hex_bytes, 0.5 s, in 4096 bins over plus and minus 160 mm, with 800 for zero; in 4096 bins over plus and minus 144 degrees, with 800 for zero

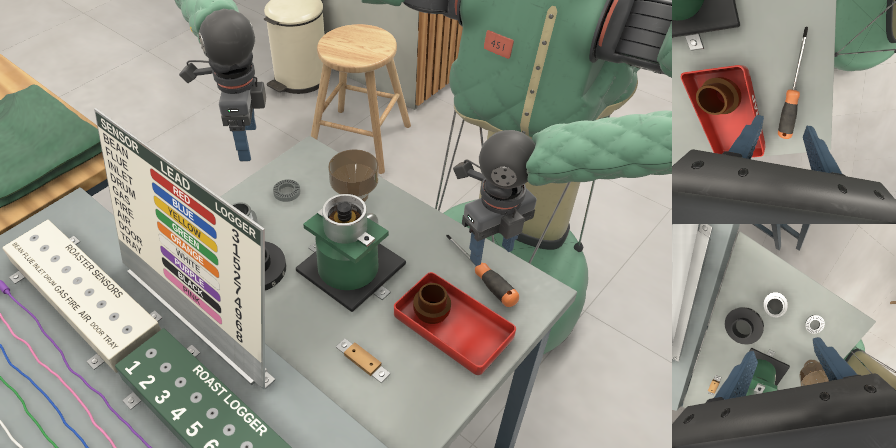R -204 767 950, 0 100 0, 2 0 100, 78. L 224 886 764, 0 100 0, 90 1 44, 56. Camera 989, -4 72 69, 100 5 0

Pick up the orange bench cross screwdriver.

8027EC80B8008007FF4A57F08558FF7FC8017E67D1
